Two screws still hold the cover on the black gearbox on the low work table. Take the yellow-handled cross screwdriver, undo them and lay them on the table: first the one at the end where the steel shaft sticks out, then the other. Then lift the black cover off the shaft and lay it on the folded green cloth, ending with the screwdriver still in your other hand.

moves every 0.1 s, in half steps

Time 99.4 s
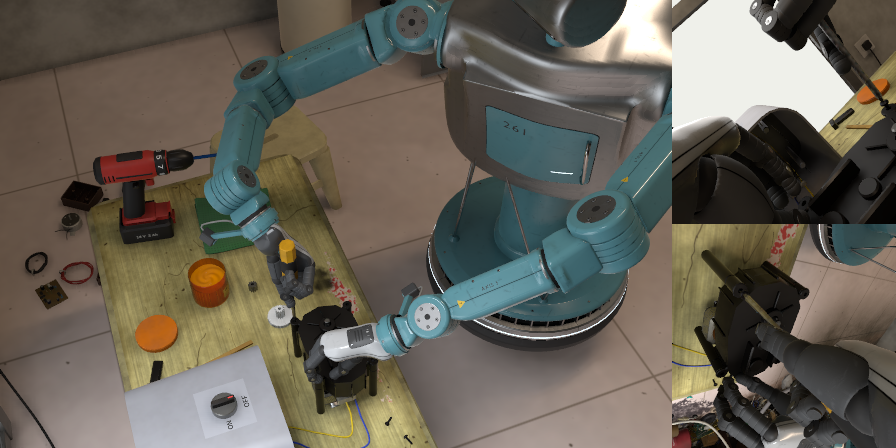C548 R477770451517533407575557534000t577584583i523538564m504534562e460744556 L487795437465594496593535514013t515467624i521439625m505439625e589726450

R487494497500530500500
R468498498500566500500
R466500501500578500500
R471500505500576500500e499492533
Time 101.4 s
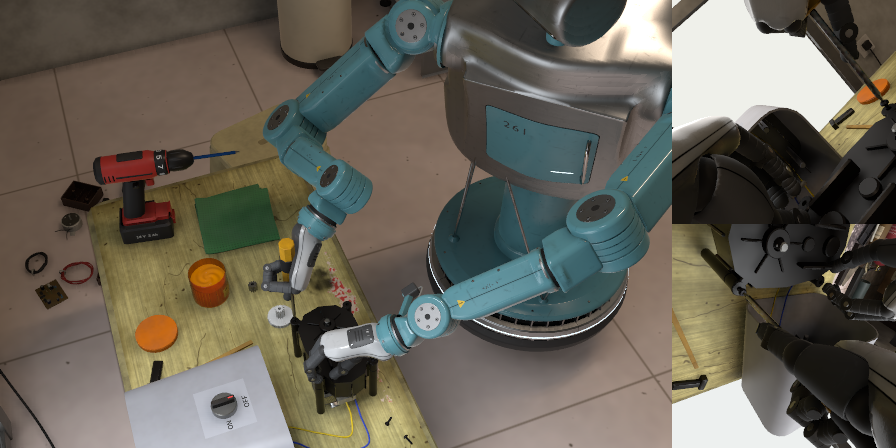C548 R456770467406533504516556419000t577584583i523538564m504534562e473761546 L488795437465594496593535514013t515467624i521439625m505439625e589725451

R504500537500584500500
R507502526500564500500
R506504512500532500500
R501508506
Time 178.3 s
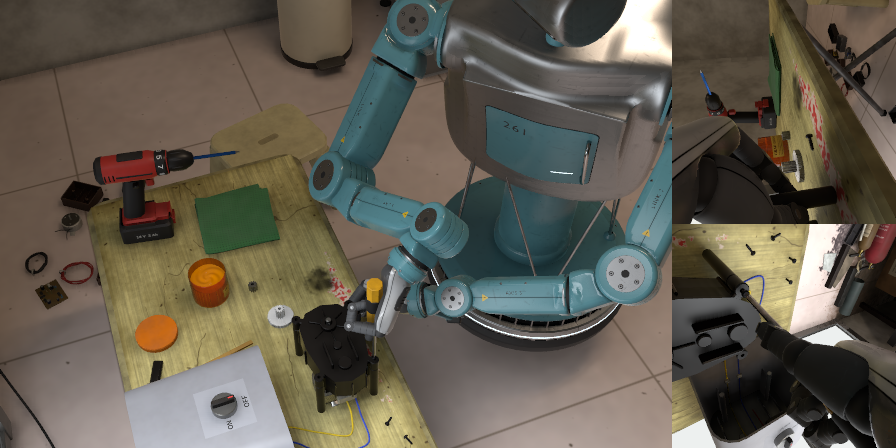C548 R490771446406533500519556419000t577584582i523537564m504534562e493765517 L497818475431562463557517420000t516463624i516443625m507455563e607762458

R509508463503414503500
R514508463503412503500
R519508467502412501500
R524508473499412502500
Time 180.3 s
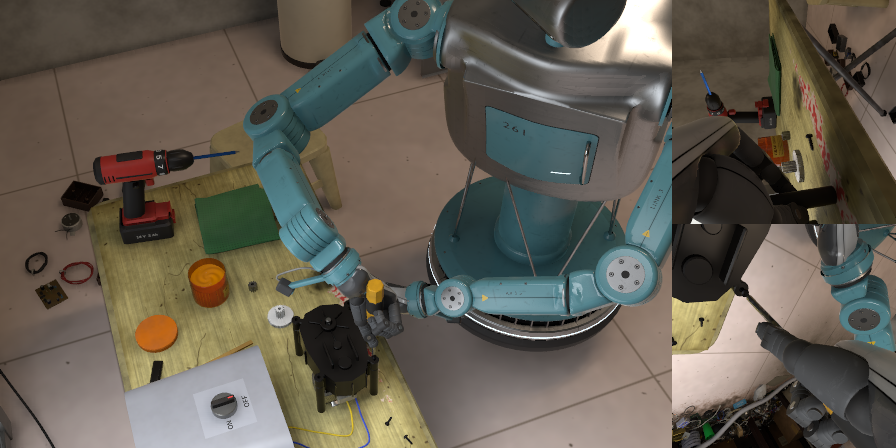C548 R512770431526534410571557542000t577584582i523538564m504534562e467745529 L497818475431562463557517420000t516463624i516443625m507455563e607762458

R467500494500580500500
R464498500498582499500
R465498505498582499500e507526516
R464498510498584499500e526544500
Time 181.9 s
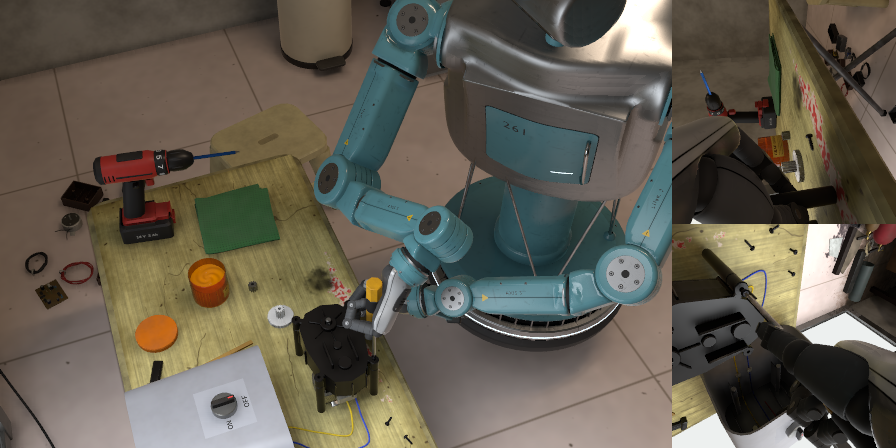C548 R490771449407533516506556417000t577585582i523538564m504534562e497765514 L497818475431562463557517420000t516463624i516443625m507455563e607762458

R501508493503482503500e496510515
R499508479502448501500
R501508467503424500500
R508508465502414501500
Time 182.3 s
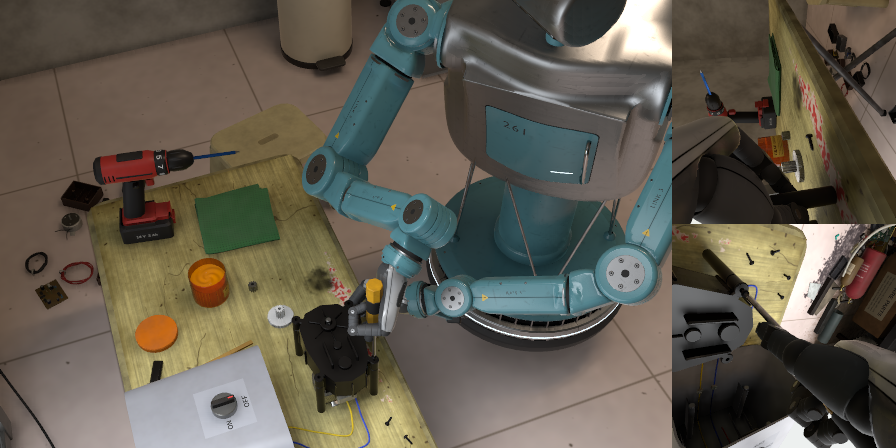C548 R491771442408533480537557426000t577584582i523538564m504534562e491766520 L497818475431562463557517420000t516463624i516443625m507455563e607762458

R513508464502412501500
R518508468502412501500
R525508472500412503500
R529508477499412502500
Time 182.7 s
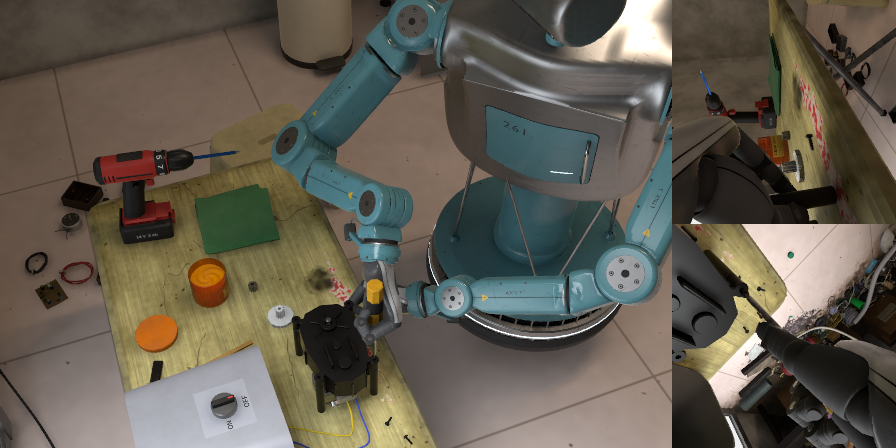C548 R497771433438533429573557462000t577584583i523537564m504534561e478761531 L497818475431562463557517420000t516463624i516443625m507455563e607762458

R532508482499412502500
R534510486500412500500
R535510492500414500500
R534510499498414499500e482466493
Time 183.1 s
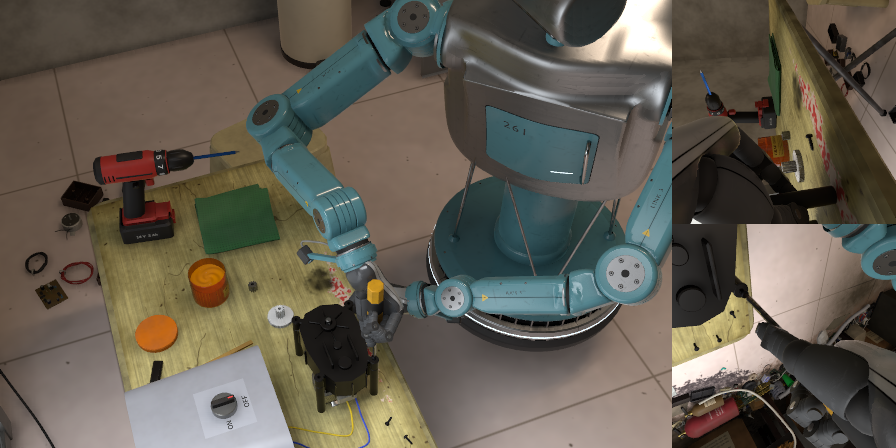C548 R506771430491534406581557513000t577584583i523537564m504534561e467749535 L497818475431562463557517420000t516463624i516443625m507455563e607762458

R535508505498414499500e500486477
R537508509498412499500
R530502511496430499500
R517494508496464499500
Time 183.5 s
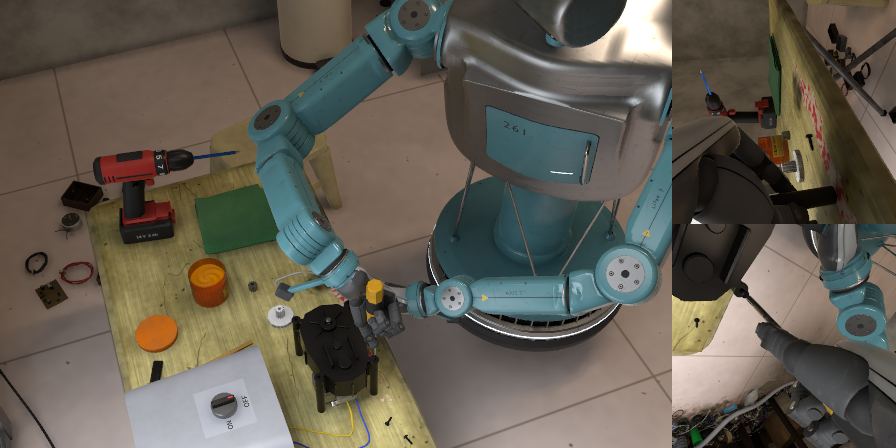C548 R514771432539533414564556552000t577584583i523538564m504534561e469747529 L497818475431562463557517420000t516463624i516443625m507455563e607762458

R496492499498508499500
R479494491500550500500
R466500491502576501500
R464500497500584500500
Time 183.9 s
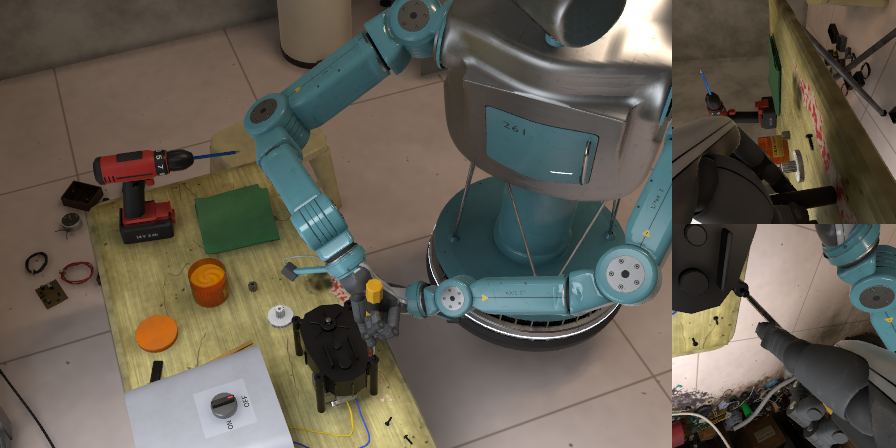C548 R508770430504534406579557524000t577584582i523538564m504534562e467747533 L497818475431562463557517420000t516463624i516443625m507455563e607762458

R465498502498584499500
R465498508498584499500
R466498511500586500500
R465498515500588500500
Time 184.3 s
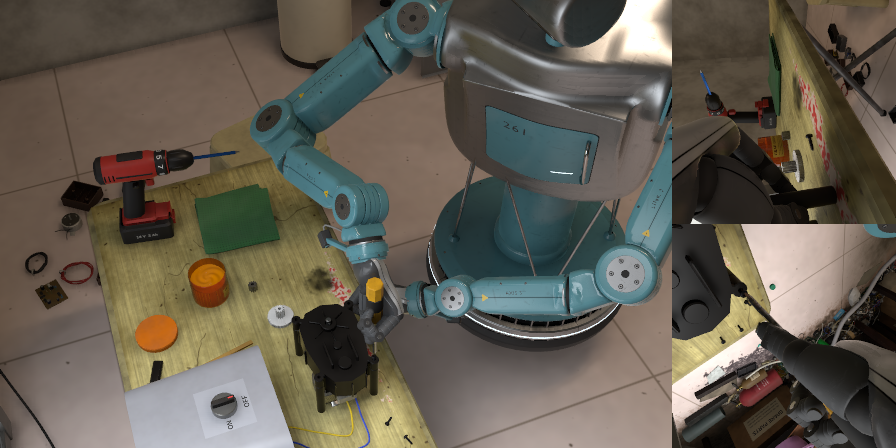C548 R499770432450533420578557474000t577584582i523538564m504534562e469752535 L497818475431562463557517420000t516463624i516443625m507455563e607762458

R468498521500588500500e557552461
R473500527500588500500e563546451
R476500532500588500500
R482500535502588501500
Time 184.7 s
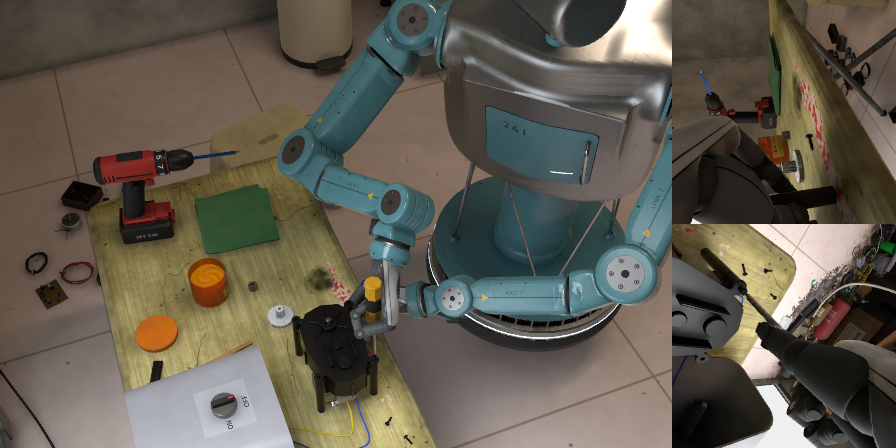C548 R491770440413533465548556432000t577584582i523538564m504534562e481761526 L497818475431562463557517420000t516463624i516443625m507455563e607762458

R490500538502588501500
R497500539502588501500
R502502532502570501500e572514452
R502504517503536500500e548514479
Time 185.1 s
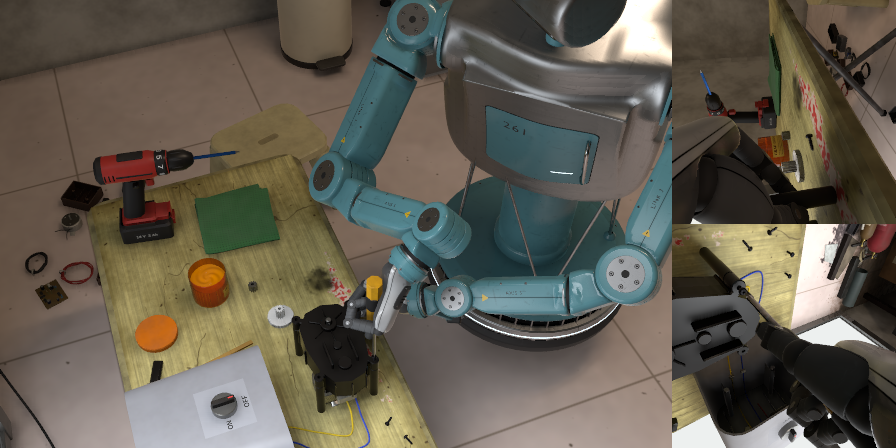C548 R491770448407533514507556417000t577584582i523538564m504534562e495764514 L497818475431562463557517420000t516463624i516443625m507455563e607762458

R499508507
R502508501503502503500
R502510491503482503500
R499508479502448501500
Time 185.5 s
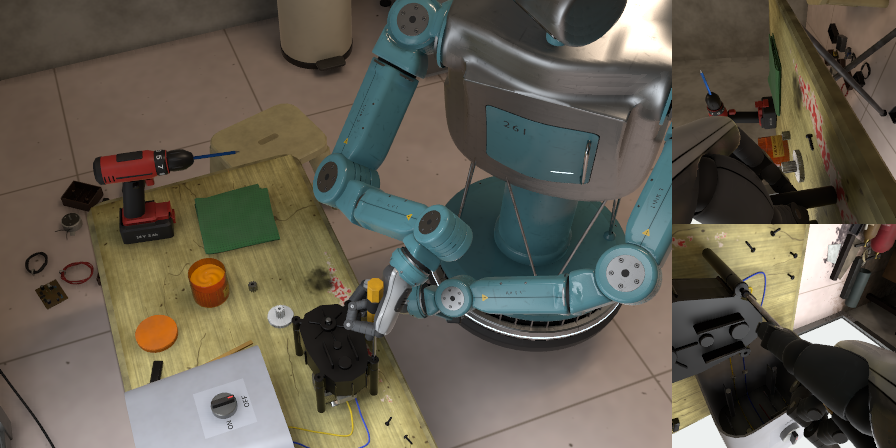C548 R491771447406533507513556418000t577584582i523538564m504534561e496765514 L497818475431562463557517420000t516463624i516443625m507455563e607761459

R501508467503422500500
R508508465502414501500
R513508464502412501500
R519508469500412503500
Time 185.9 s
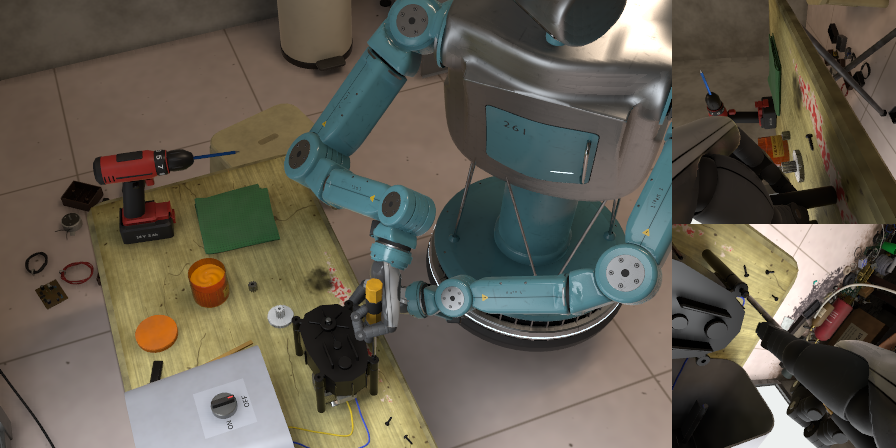C548 R493771437419533452558556441000t577584582i523538564m504534562e483763526 L497818475431562463557517420000t516463624i516443625m507455563e607761459

R525508472500412503500
R529510474502412501500
R531510481500412500500
R534510486500412500500
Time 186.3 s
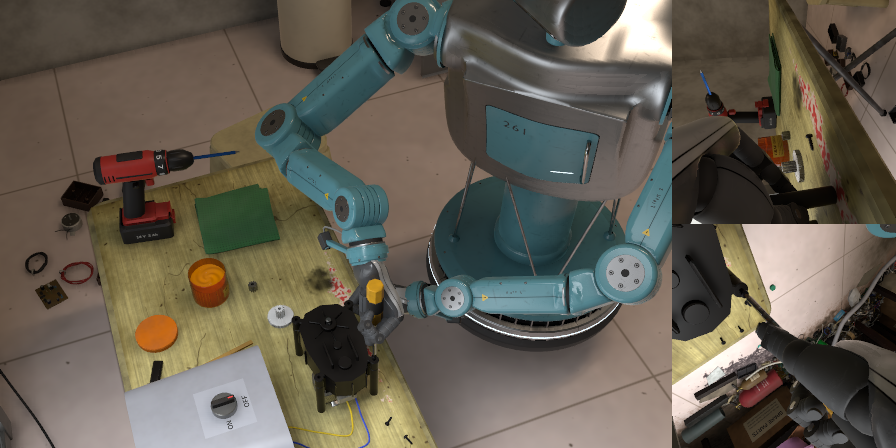C548 R501771431463534413581557487000t577584583i523538564m504534561e471754535 L497818475431562463557517420000t516463624i516443625m507455563e607761459

R536510493499414502500
R536508500497414500500
R535508505498414499500e499486479
R535508508498414499500
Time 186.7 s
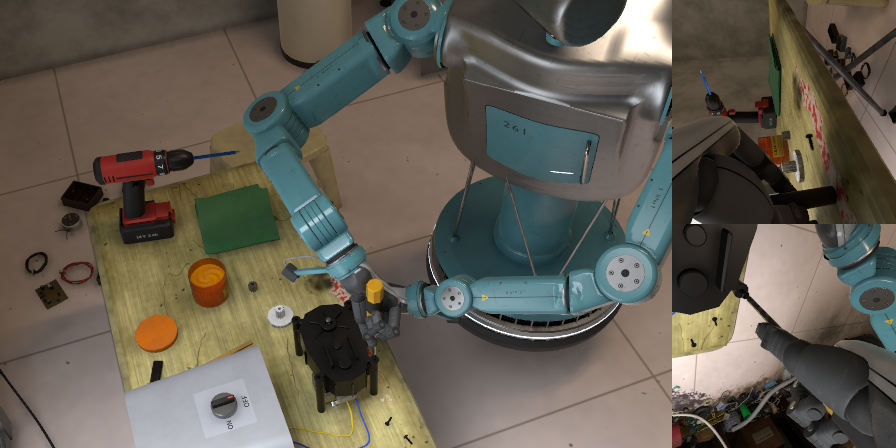C548 R511771430520534408574557537000t577584583i523538564m504534561e466746533 L497818475431562463557517420000t516463624i516443625m507455563e607762459

R528502510497430497500
R515494507497462497500
R500492500497506500500
R481494492499550502500
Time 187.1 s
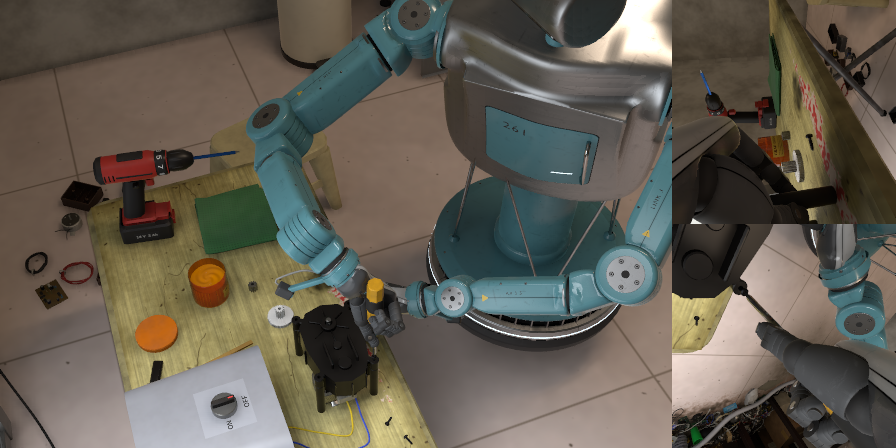C548 R513770431532534411568557546000t577584582i523538564m504534562e468746528 L497818475431562463557517420000t516463624i516443625m507455563e607762458

R465500492500576500500
R463500495500584500500
R466498501500584500500
R465498508498586499500
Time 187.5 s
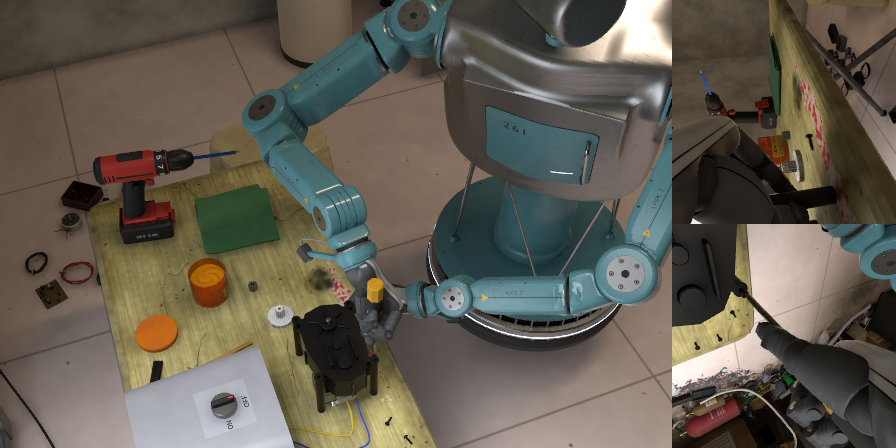C548 R504770430476534409582557500000t577584582i523538564m504534562e465746535 L497818475431562463557517420000t516463624i516443625m507455563e607762458

R464498512498586499500
R463498517498588499500
R467498519500588500500
R471498526500588500500
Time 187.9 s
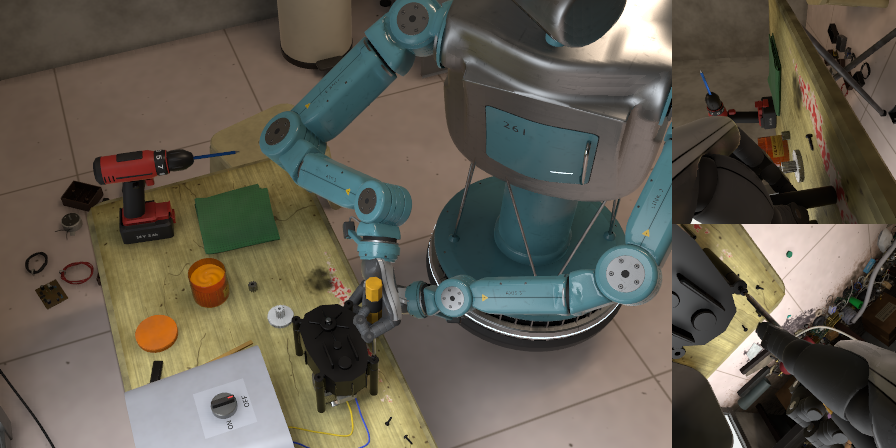C548 R495770435428533439567556451000t577585582i523538564m504534562e473755531 L497818475431562463557517420000t516463624i516443625m507455563e607762458

R481500526500570500500
R493500515502538501500
R499500504502512501500
hold
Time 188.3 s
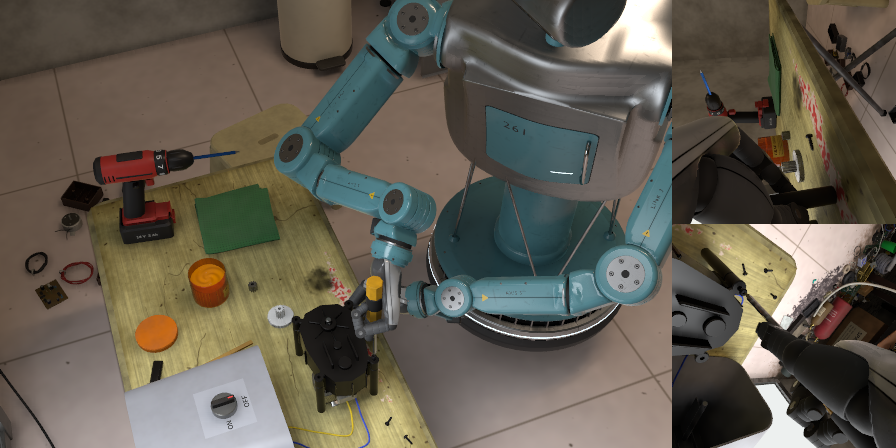C548 R493769439415533458553556436000t577585582i523538564m504534562e479759525 L497818475431562463557517420000t516463624i516443625m507455563e607762458

hold
R492502514501534498500
R487502528501568498500
R494500533502580501500
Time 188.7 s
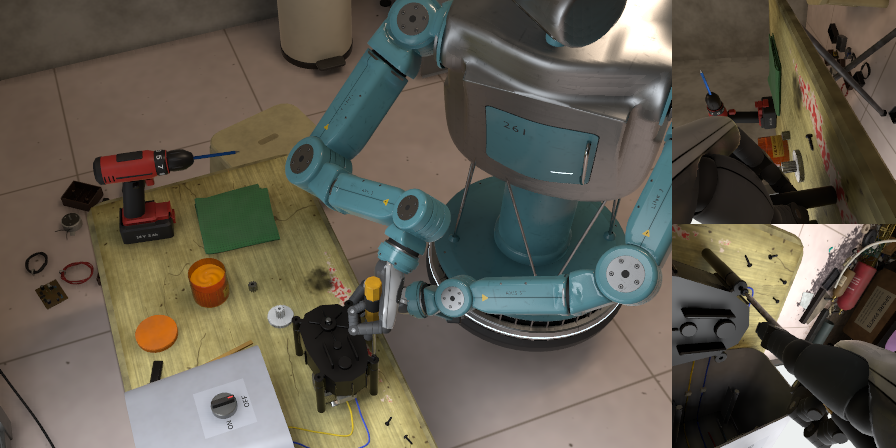C548 R490770443407533486532556424000t577585582i523538564m504534562e484761520 L497818475431562463557517420000t516463624i516443625m507455563e607762458

R501496531500576503500e574518447
R501500524500554500500e572528468
R502506514501526498500e544522490
R501508506502508501500
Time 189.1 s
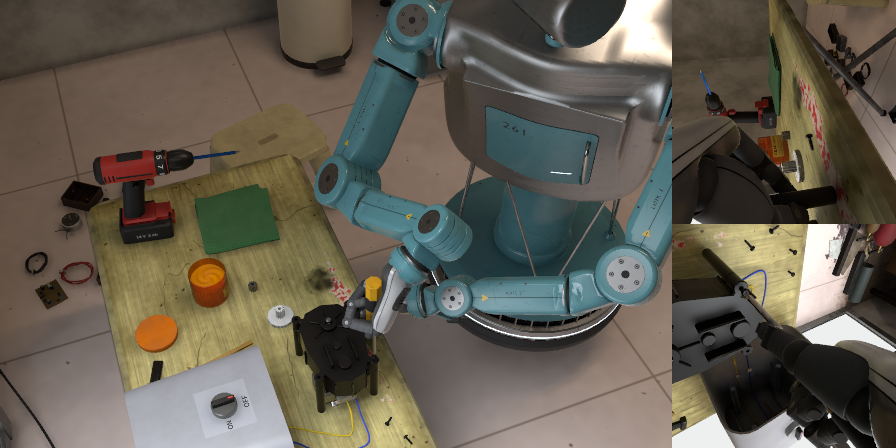C548 R490770449407533516506556418000t577585582i523538564m504534562e497765514 L497818475431562463557517420000t516463624i516443625m507455563e607762458

R502510501
R500508490502478501500e492510519
R500506477502444501500e468512543
R502508468502422501500
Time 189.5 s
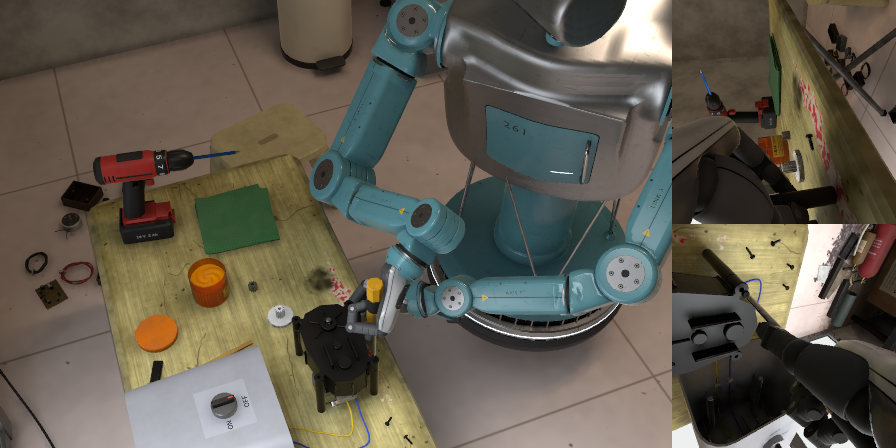C548 R491770444406533492526556422000t577585582i523538564m504534561e495766517 L497818475431562463557517420000t516463624i516443625m507455563e607762458

R508508465502414501500
R515508466502412501500
R522508469500412503500
R524508473499412502500
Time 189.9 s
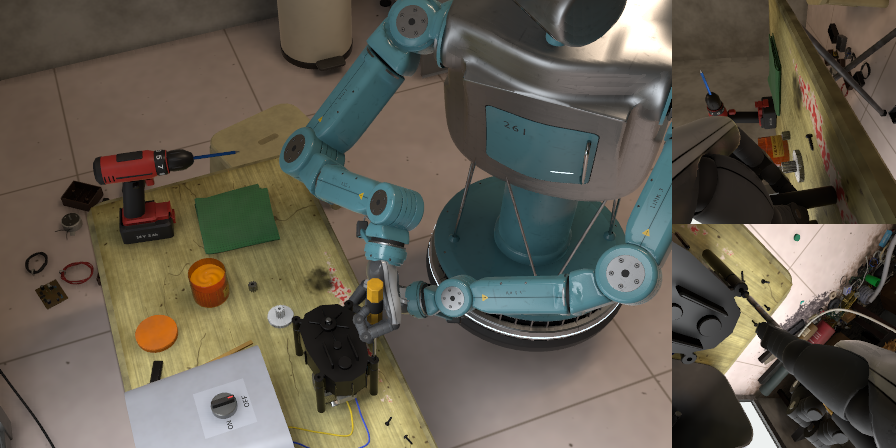C548 R495770435428533439567557452000t577584583i523538564m504534561e481763529 L497818475431562463557517420000t516463624i516443625m507455563e607762458

R527510476500412500500
R531510481500412500500
R536508488499412502500
R536510493499414502500e467456506
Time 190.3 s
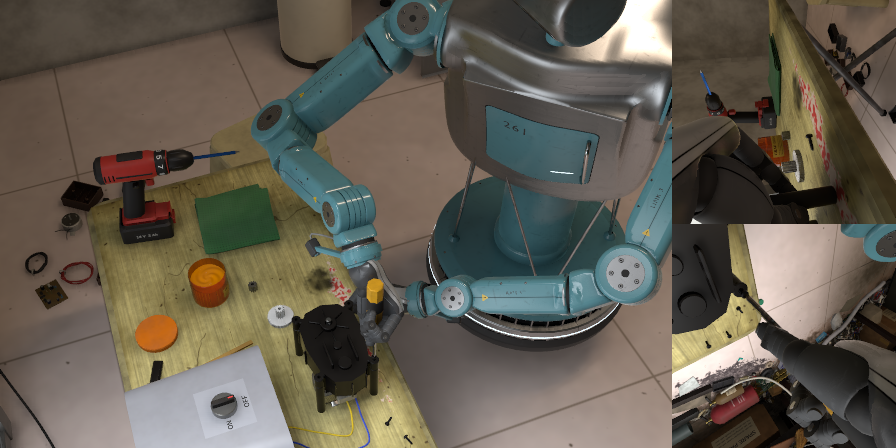C548 R504771430478534408582557501000t577584583i523538564m504534561e469752536 L497818475431562463557517420000t516463624i516443625m507455563e607762458

R536508500497414500500e483470492
R535508505498414499500e499484476
R535508508498414499500
R528502510497434497500
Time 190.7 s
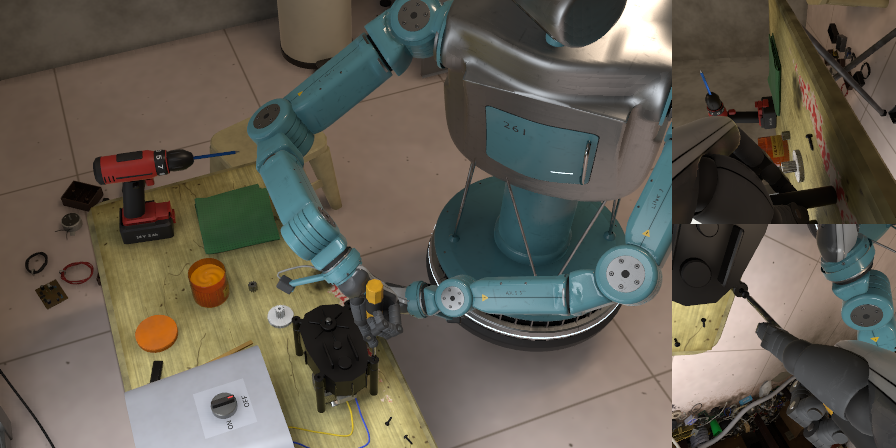C548 R514771431534534412567556548000t577584583i523538564m504534561e468748530 L497818475431562463557517420000t516463624i516443625m507455563e607762458

R514494508497466497500
R496492499497512500500
R479494491499554502500
R465498492500578500500
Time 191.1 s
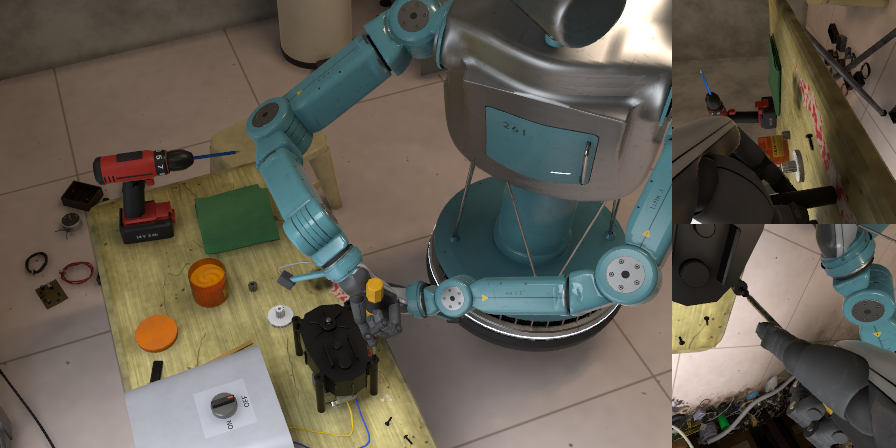C548 R511770430517534407575557535000t577585582i523538564m504534562e468747531 L497818475431562463557517420000t516463624i516443625m507455563e607762458

R464500497500584500500
R466500501500584500500
R465498508498584499500
R464498512498586499500
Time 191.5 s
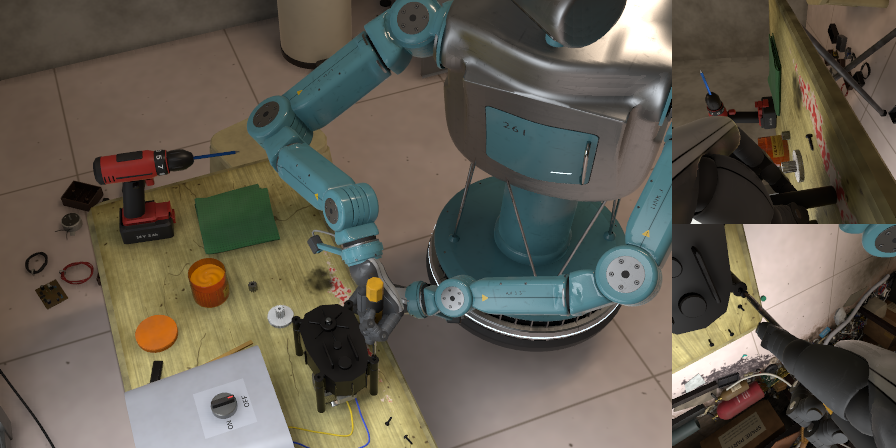C548 R501770431461533414581557486000t577585582i523538564m504534562e467750535 L497818475431562463557517420000t516463624i516443625m507455563e607762458

R466498516500588500500
R468498521500588500500e558550460
R470498527500588500500
R478500534500588500500
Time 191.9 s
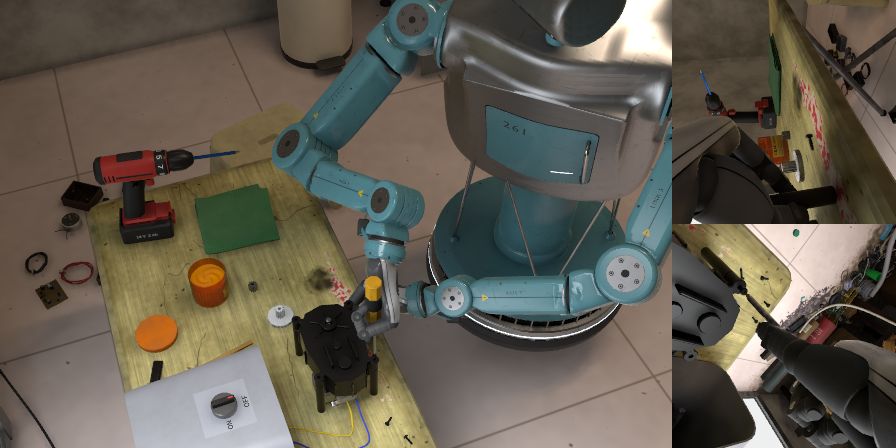C548 R493769437418533453557556440000t577585582i523538564m504534562e478760528 L497818475431562463557517420000t516463624i516443625m507455563e607761458

R485500534502588501500
R490502538502588501500
R497500539502588501500
R500502528503566500500e569514456
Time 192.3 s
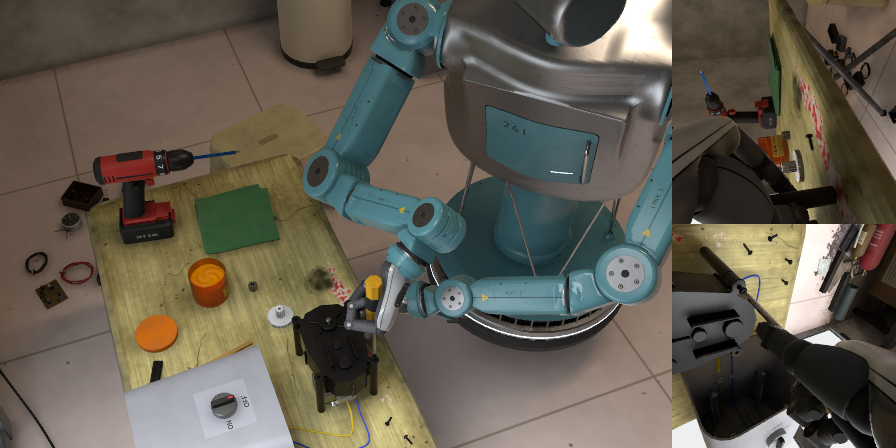C548 R490769447406533508512555418000t577585582i523538564m504534562e492763516 L497818475431562463557517420000t516463624i516443625m507455563e607762458

R503504515503532500500
R501510508
R502510501503502503500
R499508492503480503500
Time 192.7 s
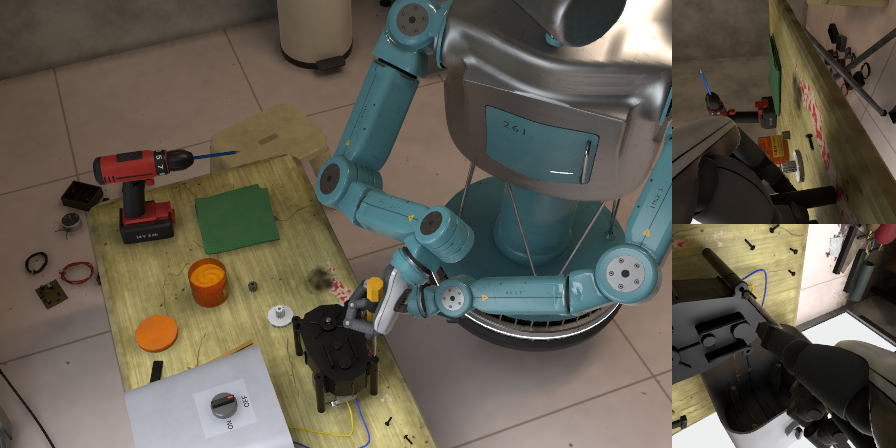C548 R491770448406532515506556418000t577585582i523538564m504534561e498765514 L497818475431562463557517420000t516463624i516443625m507455563e607762458

R499508476503444500500
R501508467503422500500
R508508465502414501500
R516508467500412503500
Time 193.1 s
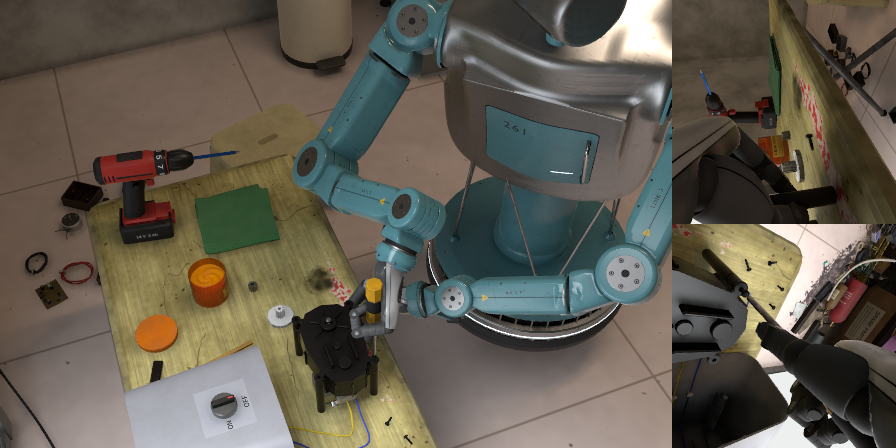C548 R492770439413533464549556434000t577585582i523538564m504534561e487765523 L497818475431562463557517420000t516463624i516443625m507455563e607762458

R522508469500412503500
R524508470502412501500
R527510476502412501500
R532510482500412500500
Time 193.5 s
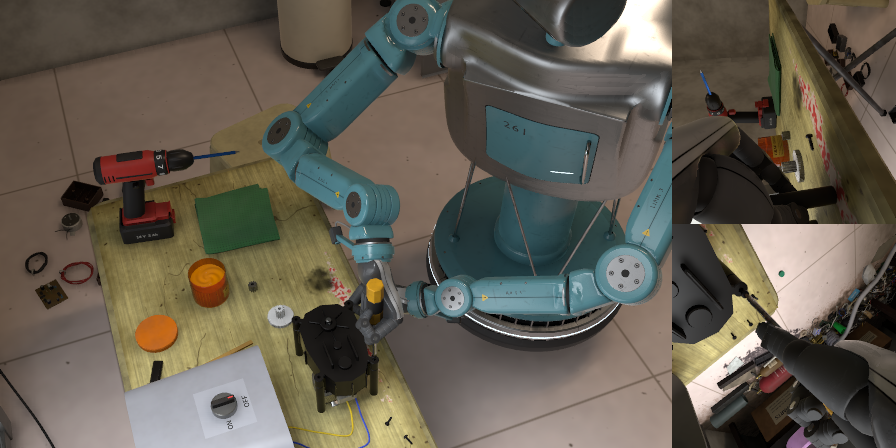C548 R499770432451533420578557476000t577584583i523538564m504534561e474758533 L497818475431562463557517420000t516463624i516443625m507455563e607762458

R536510488500412500500
R533510494498414499500
R534508499498414499500e483468492
R535508505497414500500e502488476
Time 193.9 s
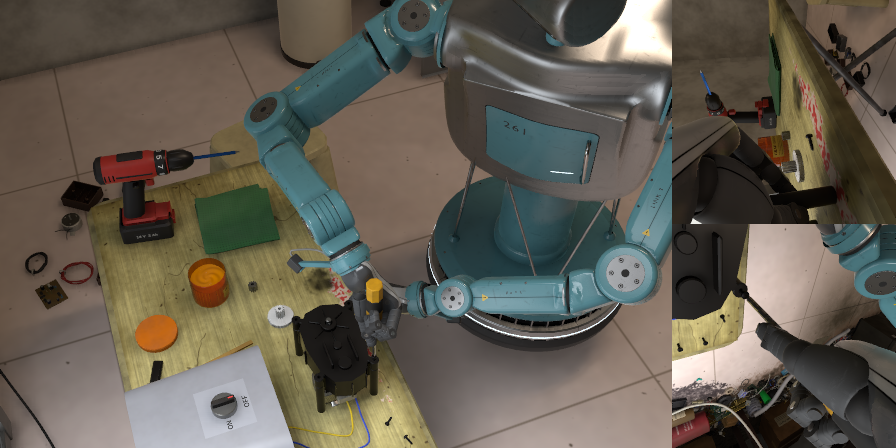C548 R509770430507534406578557526000t577584583i523538564m504534561e466747534 L497818475431562463557517420000t516463624i516443625m507455563e607762458

R538508510497412500500
R527506511497434497500
R513506506497466497500
hold
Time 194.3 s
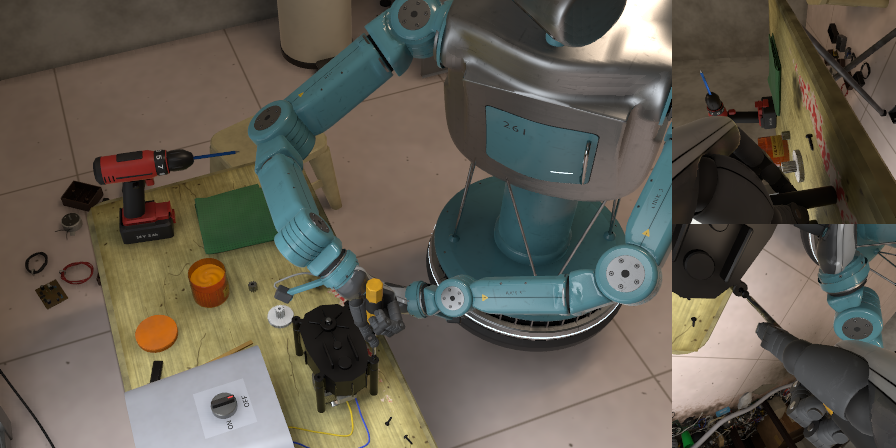C548 R515770432541533415563556553000t577584583i523538564m504534561e469747528 L497818475431562463557517420000t516463624i516443625m507455563e607762458

hold
R500506500498502499500
R497500497498510499500
R491494495498522499500
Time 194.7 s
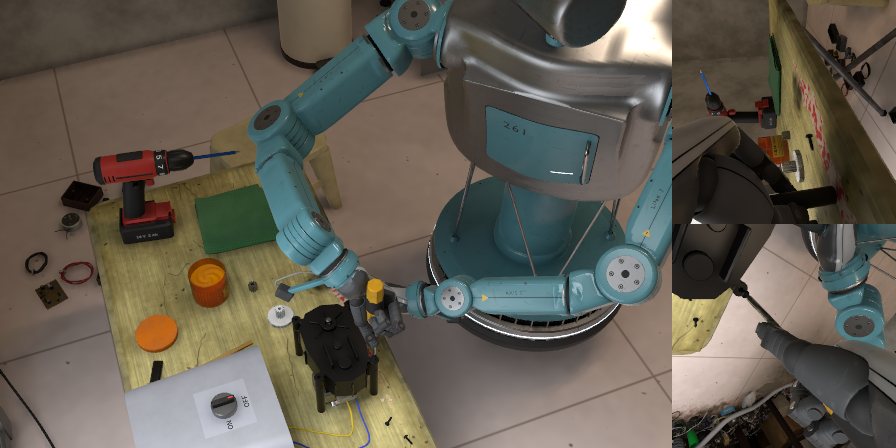C548 R514770431537534413566556550000t577584583i523538564m504534562e469746528 L497818475431562463557517420000t516463624i516443625m507455563e607762458

R479492494498546499500
R472494493499568502500
R467500496500578500500
R468500502498580499500
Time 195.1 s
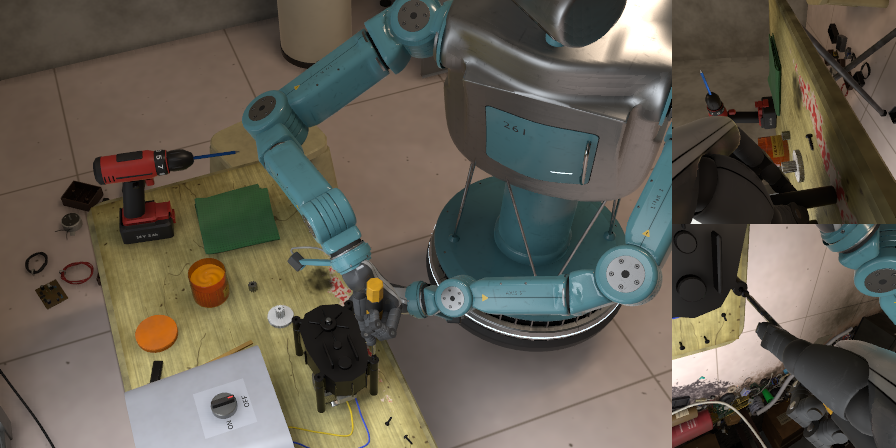C548 R506770430491534406581557513000t577585582i523538564m504534562e466746534 L497818475431562463557517420000t516463624i516443625m507455563e607762458

R465498508498582499500
R466498511500584500500 Lt505472487
R466498514500584500500
R467498519498584499500
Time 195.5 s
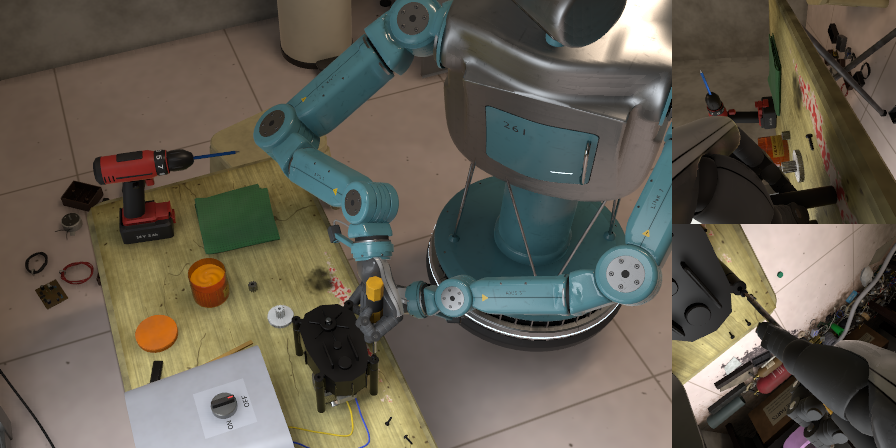C548 R497769433440533427575557465000t577585582i523538564m504534562e470753533 L497818475431562463557517420000t516463624i516443625m507455563e607762458

R473500524500584500500
R478500531500586500500
R482500532502586501500
R488500534502584501500
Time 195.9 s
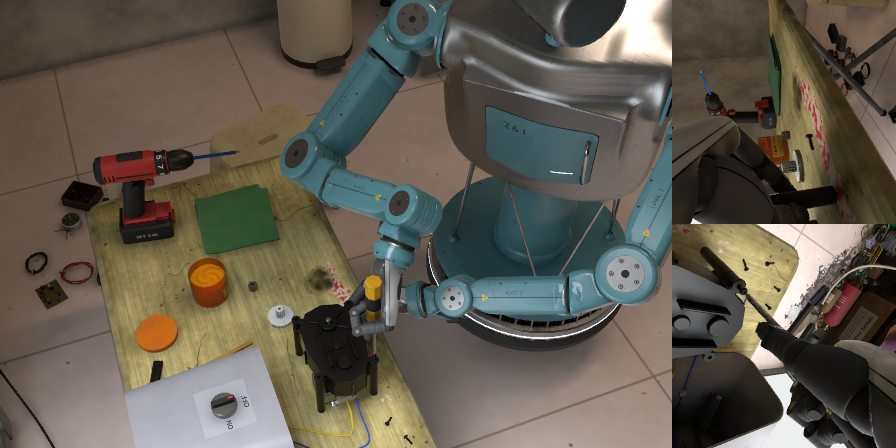C548 R491769441409533474541556428000t577585582i523538564m504534562e482760523 L497818475431562463557517420000t516463624i516443625m507455563e607762458

R492502535503580500500
R498500532503574500500e577518449
R502500522502552501500e572526468
R504506514503524500500e543518488
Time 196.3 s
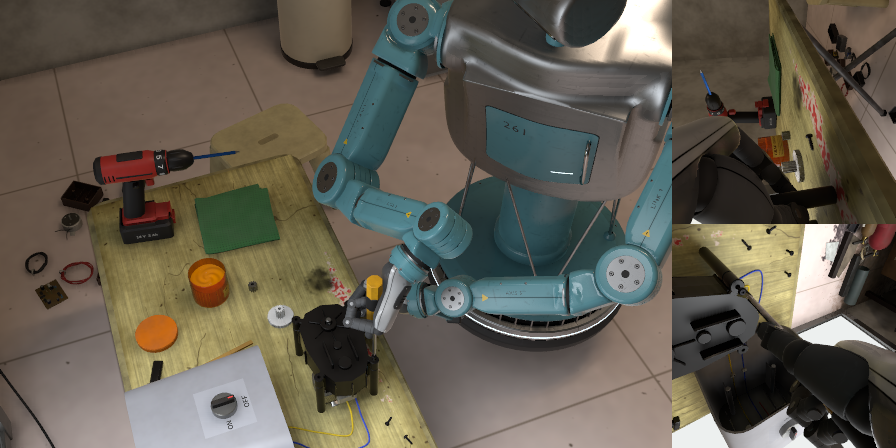C548 R491769448407533515507556417000t577585582i523538564m504534562e496764514 L497818475431562463557517420000t516463624i516443625m507455563e607762458

R501510506
R499508502502500501500
R500508490502476501500
R500506477502444501500e467512540
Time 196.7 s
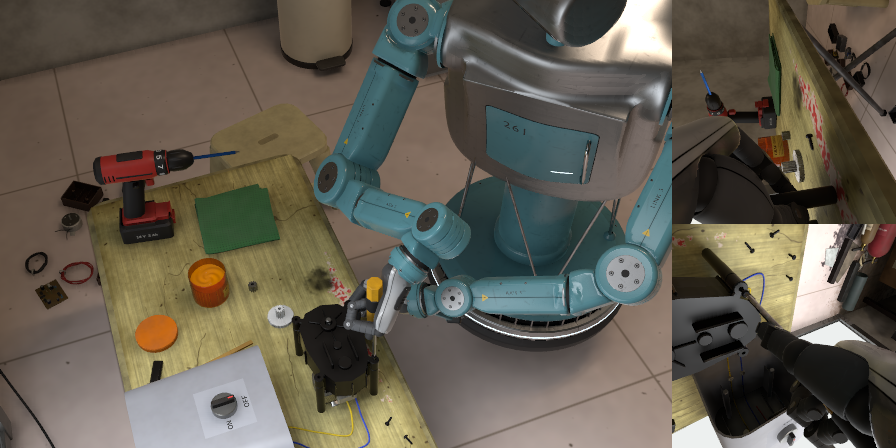C548 R490770447406533505516556419000t577585582i523538564m504534562e497765515 L497818475431562463557517420000t516463624i516443625m507455563e607761458

R502506468502424501500
R508506465502418501500
R514506467502416501500
R519506469502416501500
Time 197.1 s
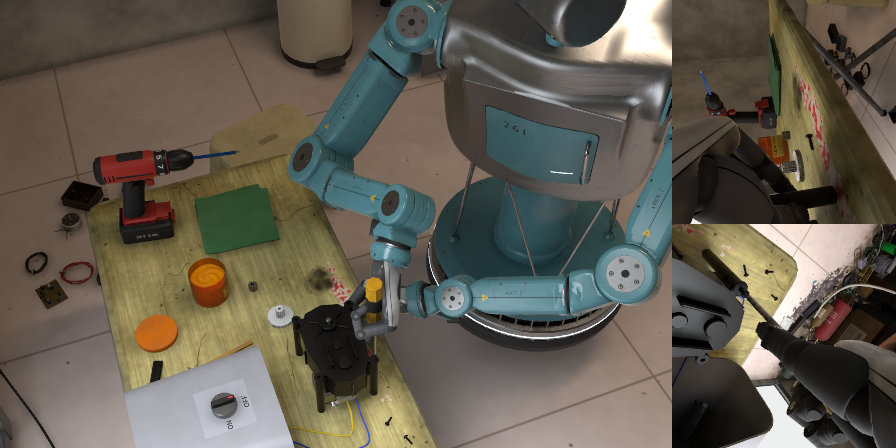C548 R493770437419533452558556441000t577585582i523538564m504534561e485765526 L497818475431562463557517420000t516463624i516443625m507455563e607762458

R524506473500416503500
R529506477499416502500
R531508481500416500500
R534508486500414500500
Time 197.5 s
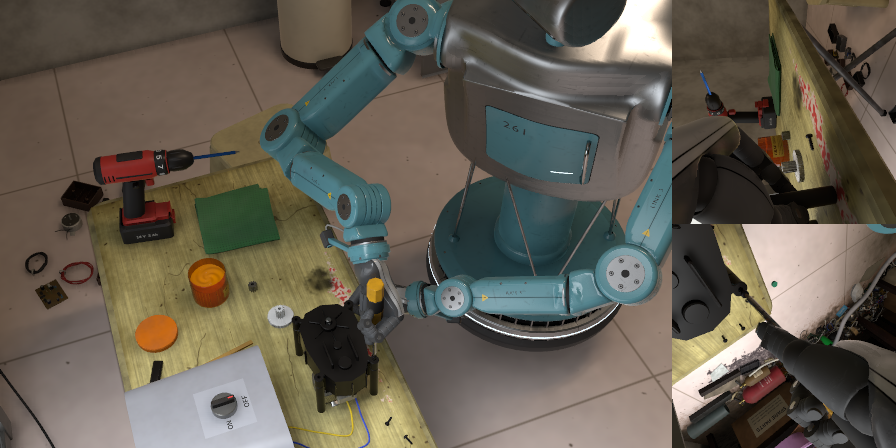C548 R501770431460533414581557485000t577584583i523538564m504534561e473757535 L497818475431562463557517420000t516463624i516443625m507455563e607762458

R533508491500416500500e464454510
R534508496500418500500e480466496
R534506502498416499500e495478481
R536506506498416499500
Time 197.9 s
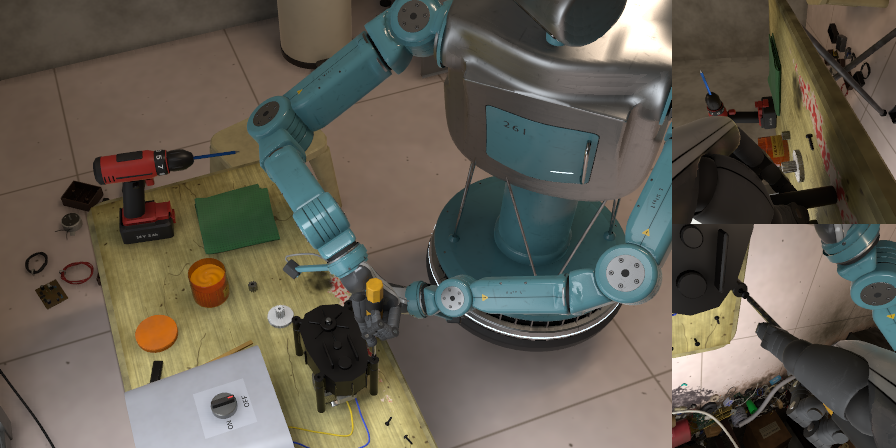C548 R510770430516534407575557533000t577584583i523538564m504534561e468749534 L497818475431562463557517420000t516463624i516443625m507455563e607761459

R525504507497440497500
R512504504497472497500
hold
hold
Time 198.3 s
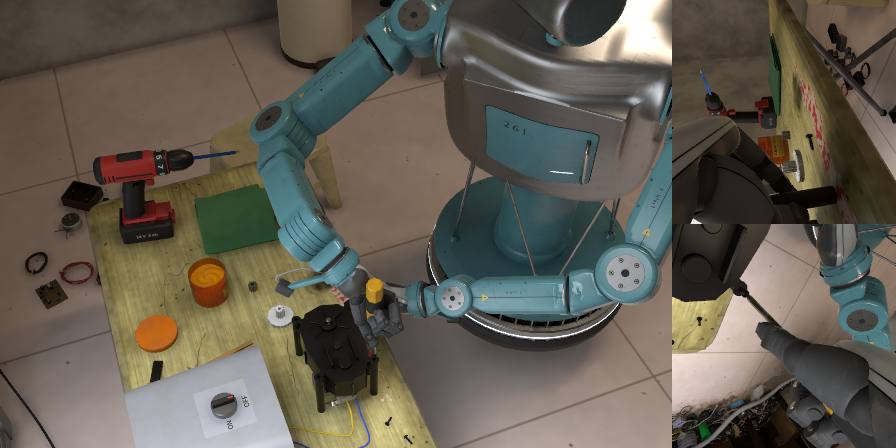C548 R513770431533533412568556547000t577585582i523538564m504534562e469748529 L497818475431562463557517420000t516463624i516443625m507455563e607761459

R500498500 Lt505474489i506528486
R500492500 Lt502488496i502513495
R499484502 Lt500501500i500499500
R496480502
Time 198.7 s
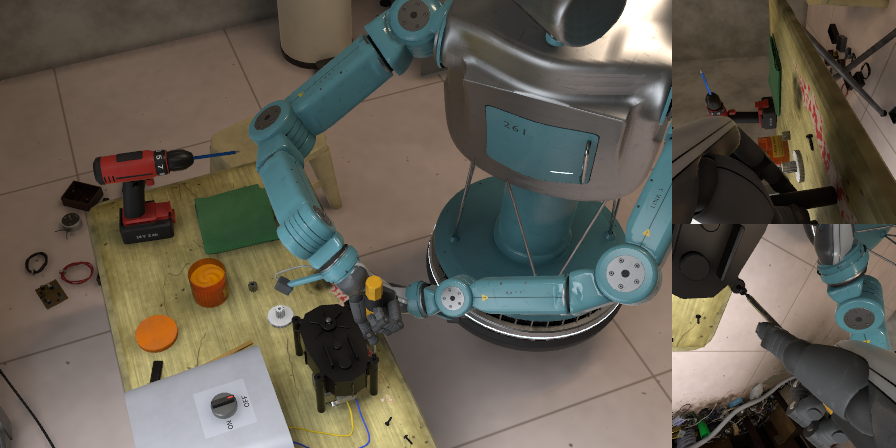C548 R513768431534533412568556547000t577585582i523538564m504534562e469748529 L497818475431562463557517420002t516465624i516441625m507455563e607761458

R486474502500504500500 Lt500501500i500499500
R472468506500508500500 L502500501t500502500i500499500
R454468509500512500500 L511500506t500503500i499497500
R440474511500514500500 L522498510t500509500i499491500m500499503
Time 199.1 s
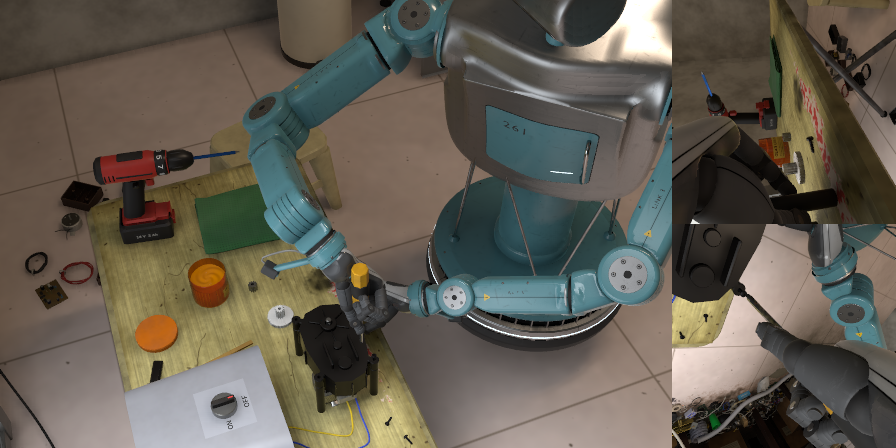C548 R505762433528533410571556542000t577585582i523538564m504534562e466745532 L498817476430562464557517420006t515468624i515438626m507455563e608762458

R424480511500518500500 L532488511500498497500i500490499m500501504
R416486512502520501500 L536476506499496494500t500505500i500494500m500501508
R409486514500522500500e478478536 L538450495499490489500i500499500m500500505
R413488512500522500500 L539428477498484486500m499500506
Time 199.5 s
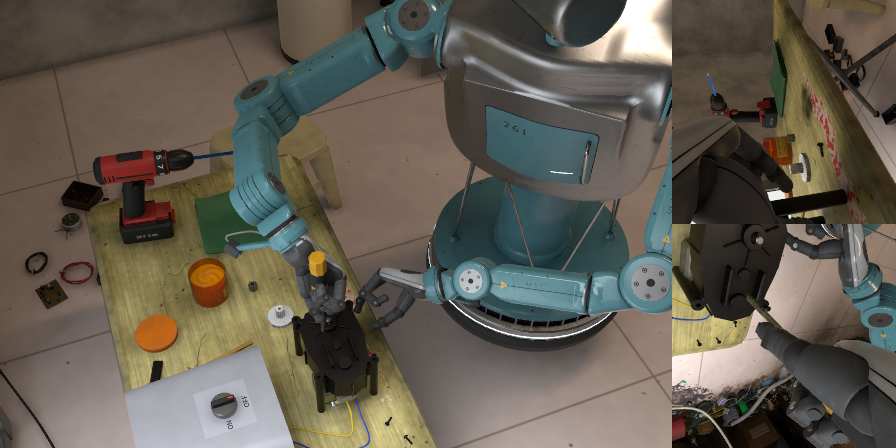C548 R487759435514533407577556531000t577585582i523538564m504534562e462741539 L506810476436565459562513423016t515474624i515431625m507456570e615761454

R445492507 L534422461498482483500m499500502
R482498503 L527430444499482482500m500500502
L519440428498482483500m500500502
L510448421498484486500
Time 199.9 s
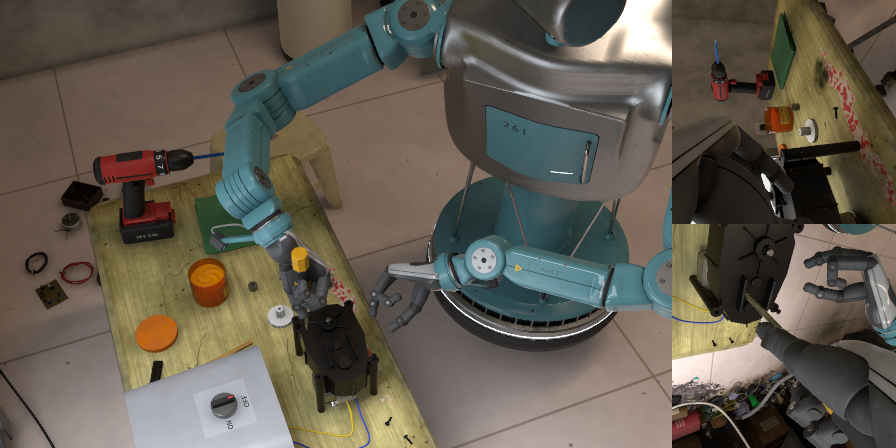C548 R482758436511533406578556528000t577585582i523538564m504534562e461740541 L512795463450572451573504432015t515474624i515432625m506456573e618748443

L497464423500488487500
L486480432500492490500m500500501
R500500500500502500500 L476496444
L473506457
